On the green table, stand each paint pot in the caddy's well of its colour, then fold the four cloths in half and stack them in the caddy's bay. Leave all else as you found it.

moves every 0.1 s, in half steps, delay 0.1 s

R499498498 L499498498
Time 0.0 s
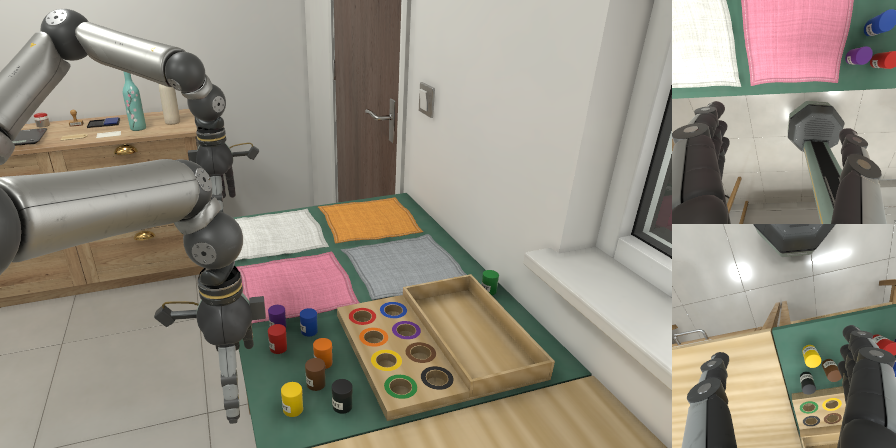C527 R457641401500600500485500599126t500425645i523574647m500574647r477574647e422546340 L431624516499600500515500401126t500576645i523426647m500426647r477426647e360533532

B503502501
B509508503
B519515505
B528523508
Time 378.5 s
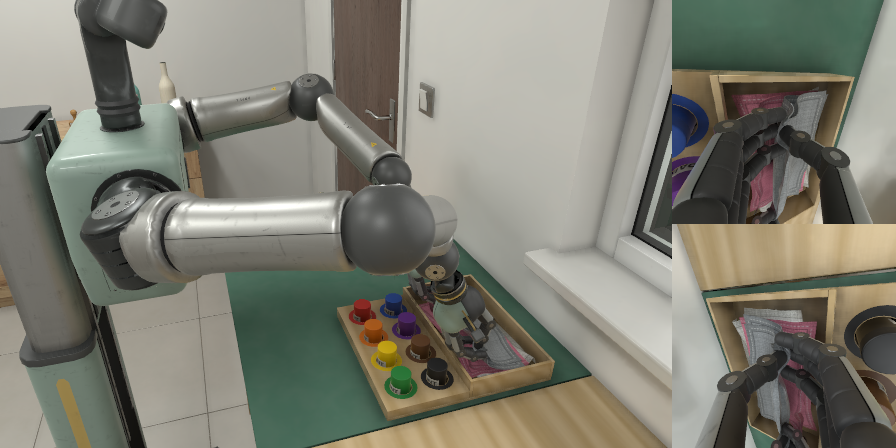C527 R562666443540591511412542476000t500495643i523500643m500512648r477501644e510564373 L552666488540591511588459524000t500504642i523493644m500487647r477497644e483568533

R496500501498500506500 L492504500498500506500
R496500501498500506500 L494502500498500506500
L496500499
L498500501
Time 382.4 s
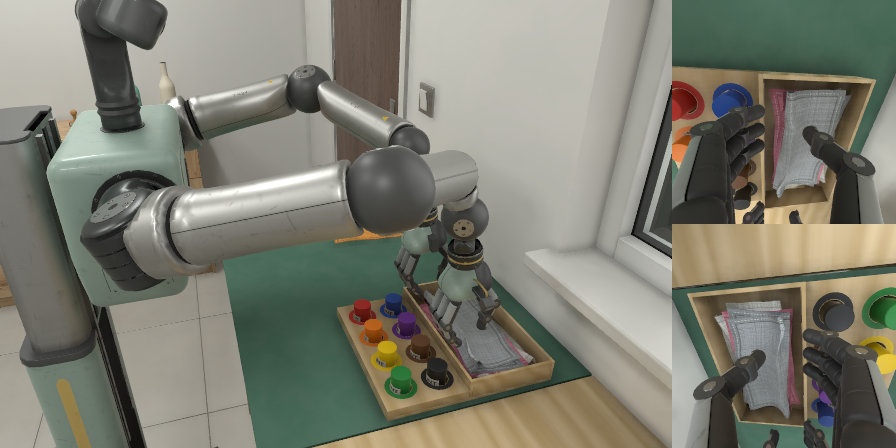C527 R557654444510599503404511474047t500467645i523532647m500532647r477532647e511557384 L545655487510599503596489527047t500533645i523468647m500468647r477468646e482563530

R499488504499500502500e500490515 L498490501t500502500
hold
hold
hold
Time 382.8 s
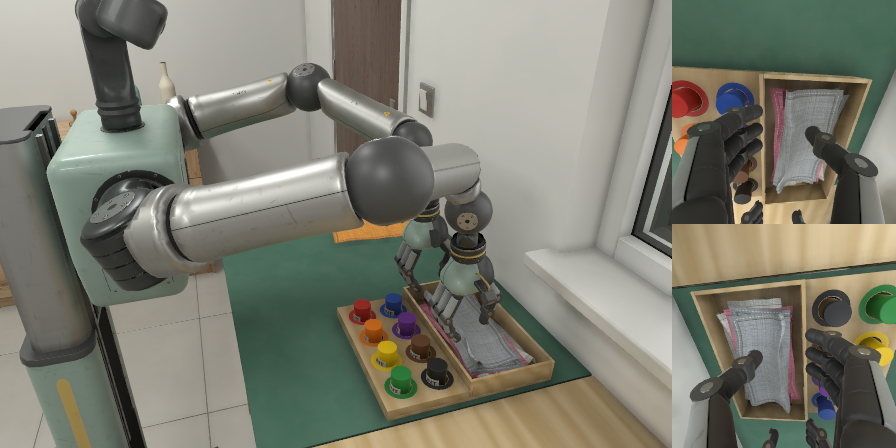C527 R557653445509600502404510474049t500466645i523533647m500533647r477533647e511556385 L545654487510599503596490527049t500534645i523467647m500468647r477467646e482562530

hold
B500503500
B500510500
B500521500
B500533500
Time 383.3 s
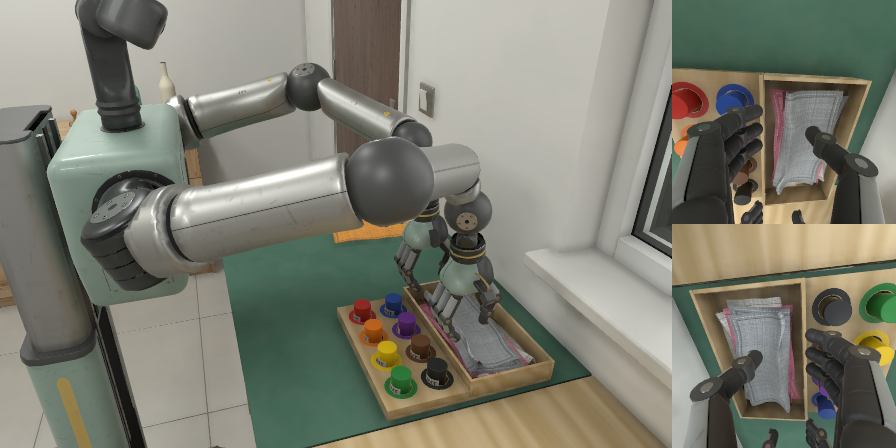C527 R556653446509600503404510474049t500466645i523533647m500533647r477533647e510556389 L544654489510599503596490527049t500534645i523467647m500468647r477467646e481562534

B500544500
B500552500
B500558499
B501561499
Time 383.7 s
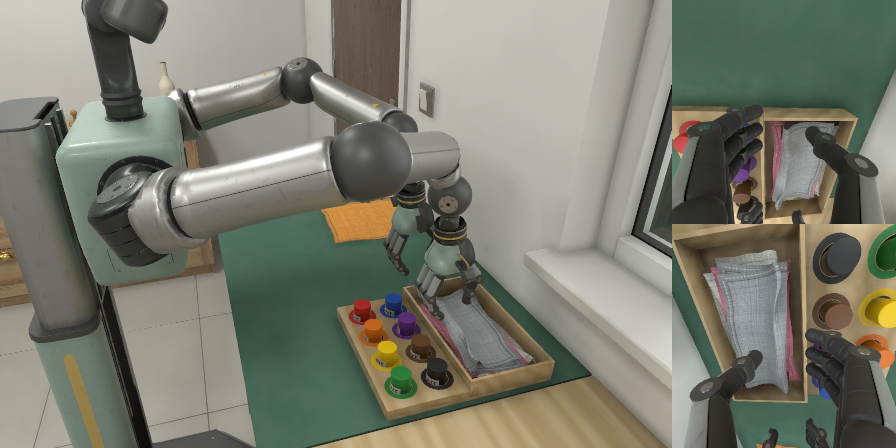C527 R552653464509600502404510474049t500466645i523533647m500533647r477533647e506556404 L539654506510599503596490527049t500534645i523467647m500468647r477467646e477562550

B501564500
B500564500
B500563500
B500559500
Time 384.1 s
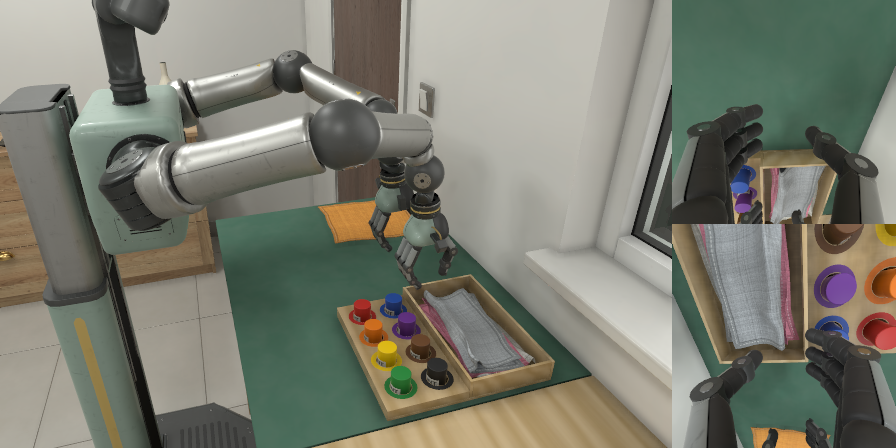C527 R543653494509600502404510474049t500466645i523533647m500533647r477533647e497556437 L531654536510599503596490526049t500534645i523467647m500468647r477467646e468562582

B500554500
L499498498 B500546500
B500537500
B500527500
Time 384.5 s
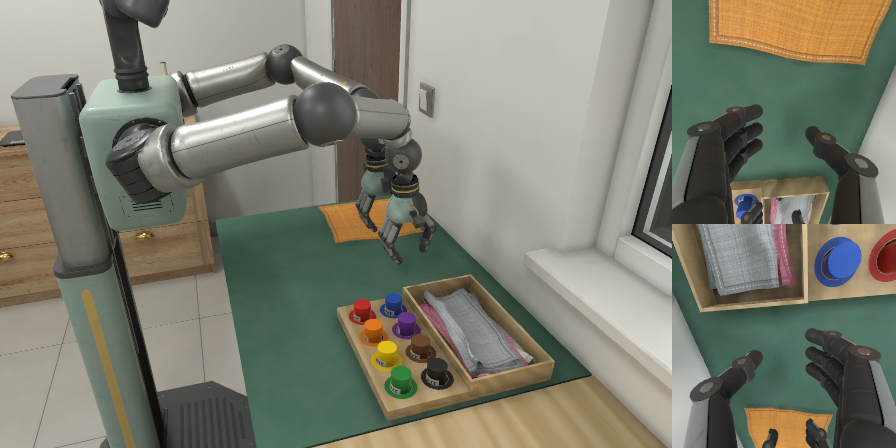C527 R538653514510600502404510474049t500466645i523533647m500533647r477533647e492556454 L526654556510599502596490527049t500534645i523467647m500468647r477467646e464562599

B500516500
hold
hold
R496502514 L496500515 B500500500
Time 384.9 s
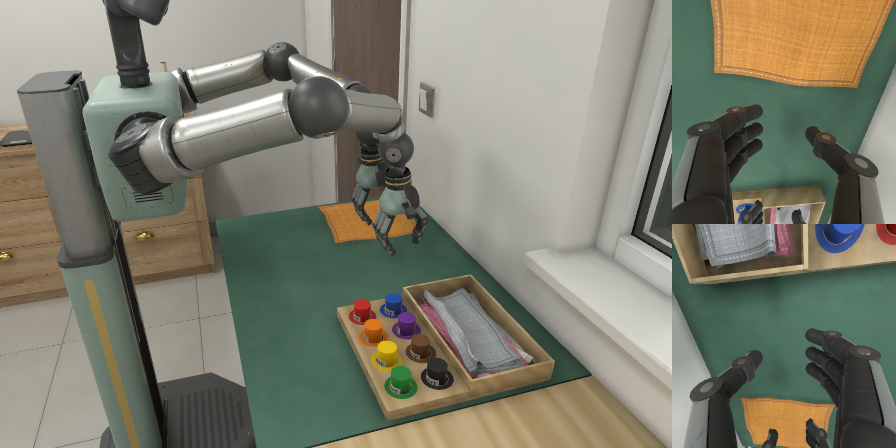C527 R536653522510600502404510474049t500466645i523533647m500533647r477533647e490556461 L524654564510599502596490527049t500534645i523467647m500468647r477467646e461562606

R491504541499500502500t500498500i500501500m500501500r500501500 L492502544499500502500t500502500i500498500m500498500r500498500
R485504573499502504500t500495500i500505500m500505500r500505500 L489504574499502504500t500505500i500495500m500495500r500495500
R482506588498502506500t500492500i500508500m500508500r500508500 L486506591498502506500t500508500i500492500m500492500r500492500
R484508591498502506500t500491500i500509500m500509500r500509500 L485506593498502506500t500509500i500491500m500491500r500491500
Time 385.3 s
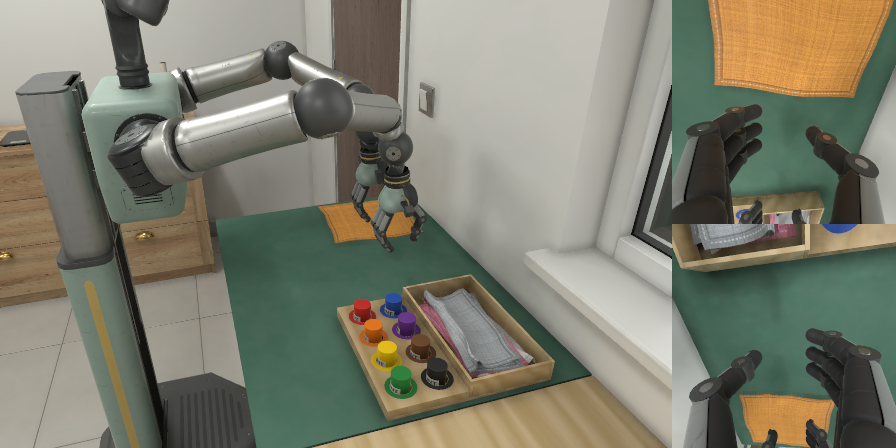C527 R534654529508600502404508475052t500464645i523534647m500534647r477534647e492557469 L523655572508600503596491526052t500536645i523466647m500466647r477466646e460562613

R484508589499502504500 L484508591498502506500
R483508587499502504500 L484508591498502506500
R482508588499500504500 L486506591498502506500
R482510588498500506500 L486506591501502504500
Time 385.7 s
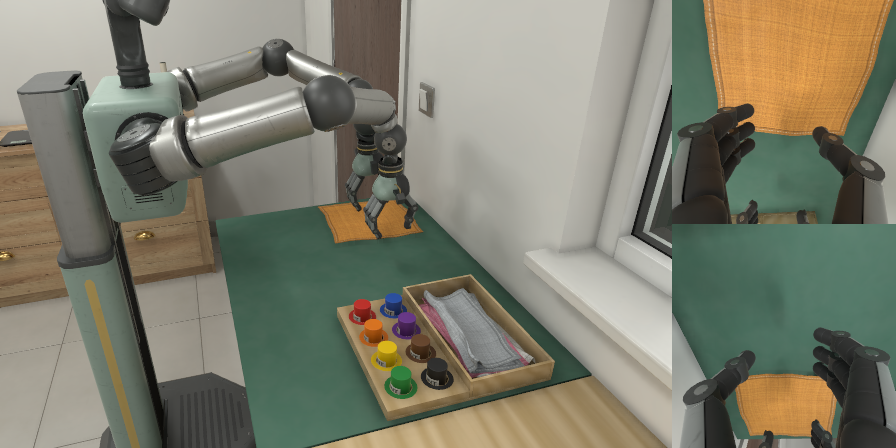C527 R532656549504600501403504476068t500456645i523542647m500542647r477542647e493560488 L520657592504600501597496524068t500543645i523458647m500458647r477458646e456563627

R483510585t500498500i500502500m500502500r500501500 L485508587501502504500t500502500i500498500m500498500r500499500
R486514569499502502500t500496500i500504500m500504500r500503500 L487512571499502504500t500504500i500497500m500497500r500497500e487504525
R488518551501502502500 L489516557i500497500
R490522537 L492518544
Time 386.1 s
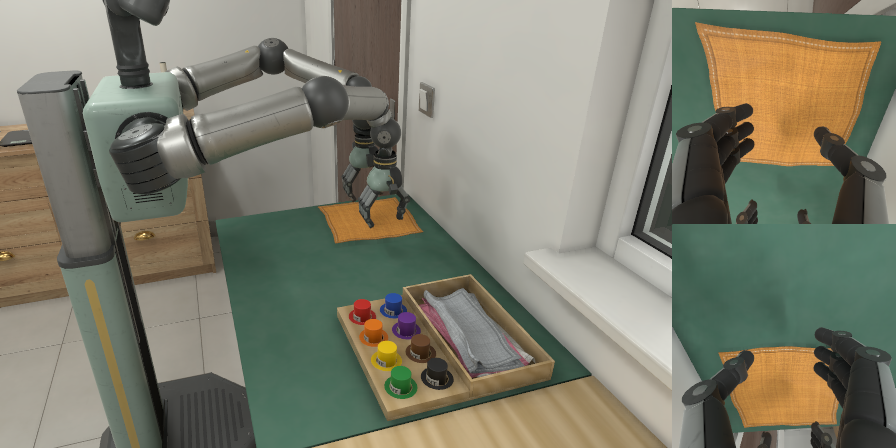C527 R529659568500600500403500477071t500455645i523544647m500544647r477544647e490565507 L517659611500600500597500523071t500545645i523456647m500456647r477457646e451563636

R492522531500502500500t500499500i500501500 L493522535
R492524531 L493524533r500499500
R491522533 L493524535501502502500
R492522531 L493524535
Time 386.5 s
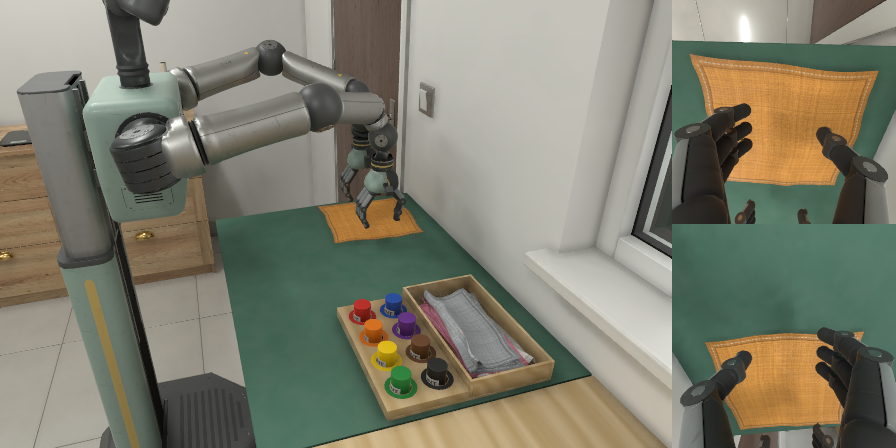C527 R527664576499600500403499478076t500453645i523546647m500546647r477545647e487570517 L516664620500600500597500523075t500548645i523454647m500455647r477455646e449566641

R492522529 L494522531
R492518523502502501500 L493516527
R494512515 L493510519
R497504505 L496504507
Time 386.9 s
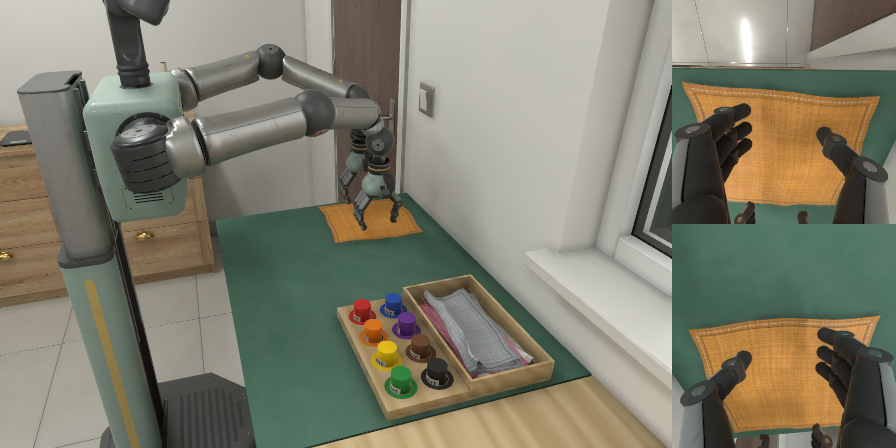C527 R526669583499600500402499478076t500453645i523546647m500546647r477545647e483575525 L515670628499600500598501522075t500548645i523454647m500455647r477454646e448568643

hold
hold
hold
hold
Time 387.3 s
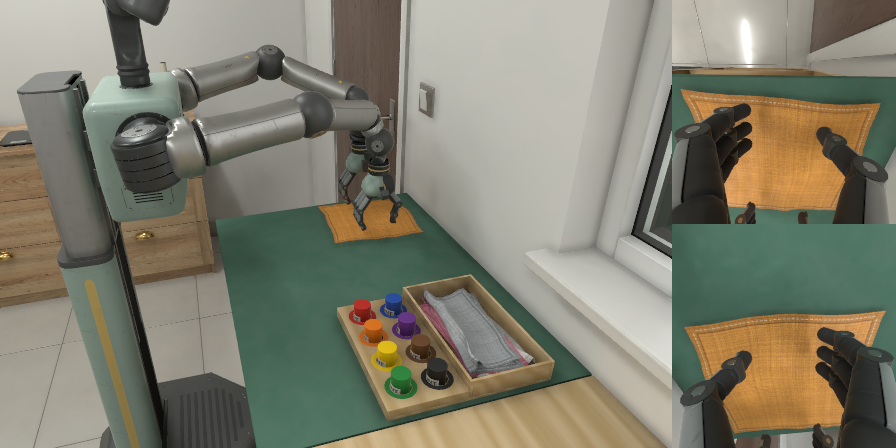C527 R526670584499600500402499478076t500453645i523546647m500546647r477545647e483576526 L514670629499600500598501522075t500548645i523454647m500455647r477454646e448569643

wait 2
R498500493 L497498495
L498498493
R496500493
hold
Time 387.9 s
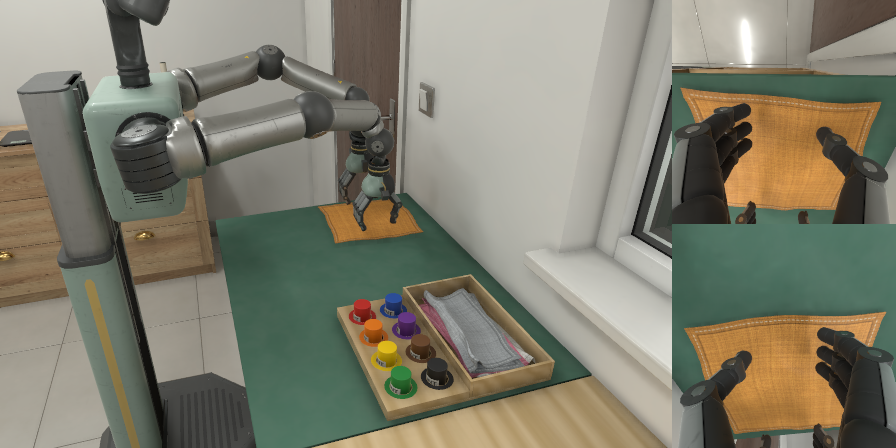C527 R526670584499600500402499479076t500453645i523546647m500546647r477545647e483576525 L514670628499600500598501522075t500548645i523454647m500455647r477454646e448569643

hold
hold
R497502495 L499502498
R498506493 L498506499
R499512489 L496510499
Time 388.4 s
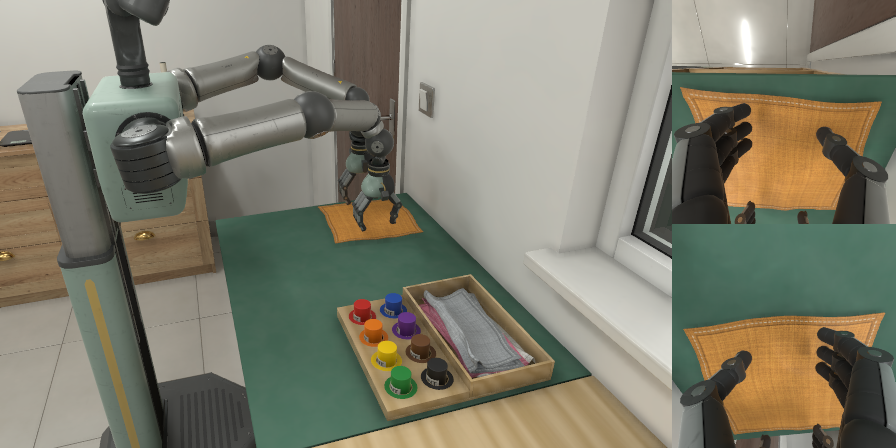C527 R526670583499600500402499479076t500453645i523546647m500546647r477545647e483576525 L514671628499600500598501522075t500548645i523454647m500455647r477454646e448569643

R497514489 L496512499498502499500
R497514489 L497514497
R496512491 L497514497
R496510493498500499500 L497510497
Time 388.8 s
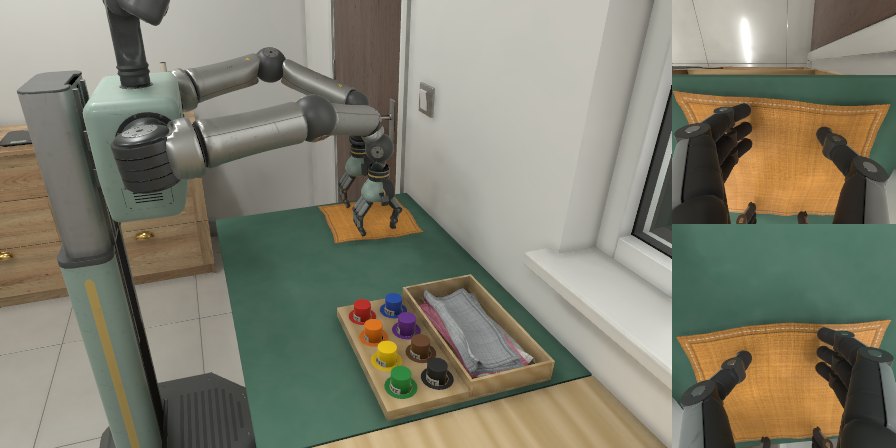C527 R526674582499600500402499479076t500453645i523546647m500546647r477545647e484578523 L514674628499600499598501521075t500548645i523454647m500455647r477454646e448571644

R498508493 L496508499
R497506495 L498506499
R499506498 L499504498
R499504498 L499502496m500499500
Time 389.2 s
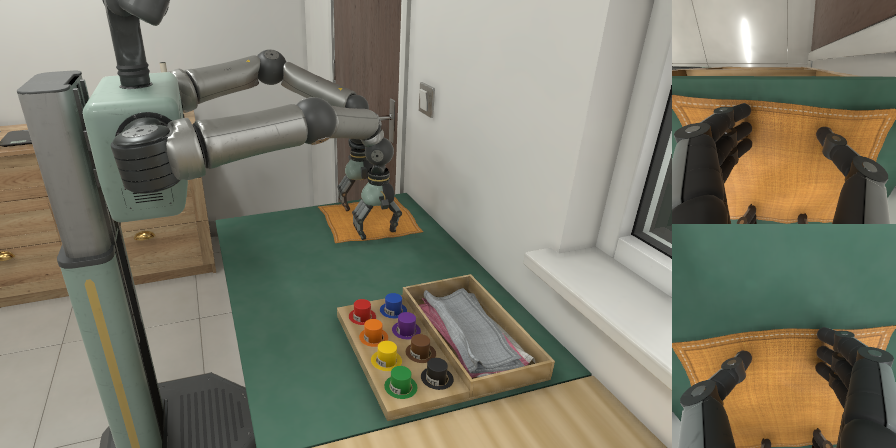C527 R525676581499600499402499479076t500453645i523546647m500546647r477545647e484579524 L514676629499600499598501521075t500548645i523454647m500455647r477454646e448572644

R497504497 L499504498
Rt500499500
Lm500499500
hold
